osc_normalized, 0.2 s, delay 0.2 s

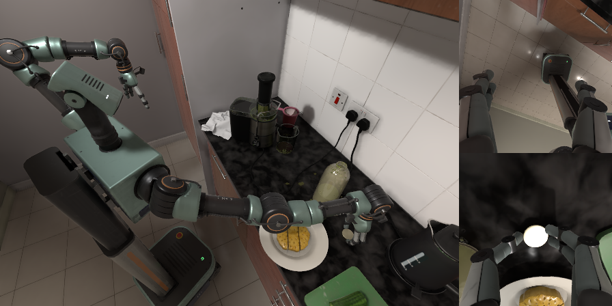R 495 -701 923, -2 -2 -100, -76 -65 3, 37, tips 0 -29 145, 12 23 144, -12 28 147. L 314 325 1197, 0 0 -100, 0 -100 0, 126, tips 0 75 145, 12 -74 147, -12 -74 147. Camera -54 -614 1770, 49 47 -73, 66 -75 -4

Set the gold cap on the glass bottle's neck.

[-0.005, 0.005, -0.020, 0.000, 0.000, 0.000, 0.18, 0.000, 0.006, 0.000, 0.000, 0.000, 0.000, 0.000, 0.009, 0.000, 0.000, 0.000, 0.000, 0.000, 0.000, 0.000, -1.00, 0.000, 0.000, 0.000, 0.000, 0.000, 0.000, 0.000, 0.000, 0.000]
